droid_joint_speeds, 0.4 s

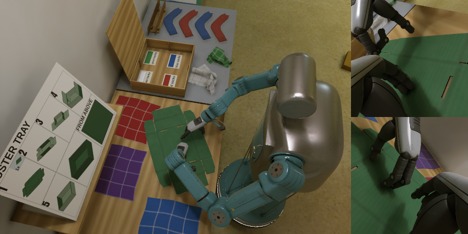R joints 43 19 -58 118 16 -81 36, 454 0 44, 8 4 -100, 85 51 9, 72, tips 16 -12 123, 16 105 124, 6 44 74. L joints 44 27 -36 95 70 -83 -50, 476 117 17, 0 0 -100, -4 100 0, 56, tips 15 -11 124, 21 -81 125, 4 -83 125. Torso joints 251. Base. Camera 375 628 1256, 14 -50 -85, -97 -26 0

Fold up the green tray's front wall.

[0.15, -0.04, 0.06, -0.24, 0.24, 0.11, -0.19, 0.25, 0.000, 0.000, 0.000, 0.000, 0.000, 0.000, 0.000, 0.000, 0.000, 0.00, 0.00, 0.00, 0.00, 0.00, 0.00, 0.00, 0.42, 0.000, 0.000, 0.000, 0.000, 0.000, 0.000, 0.000, 0.000, 0.000, 0.000, 0.000, 0.000, 0.000]
